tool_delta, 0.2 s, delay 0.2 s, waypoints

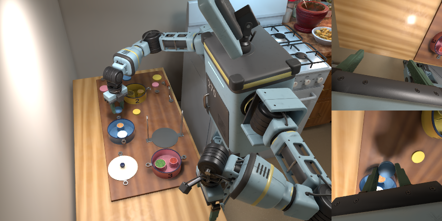R -239 998 1060, -1 100 -1, 72 1 70, 41. L 132 831 462, 1 100 0, -23 0 97, 110. Base. Camera 1097, 0 69 72, 100 0 0

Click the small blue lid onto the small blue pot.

R463475512500499555490 L499499501500502500500 B499500500
